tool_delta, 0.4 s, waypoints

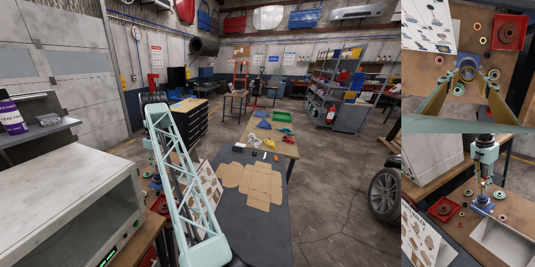R -373 764 1033, 0 100 -1, -40 -1 -92, 56. Camera 989, 0 43 90, 100 0 0

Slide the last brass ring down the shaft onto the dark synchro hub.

R500499575501499500487
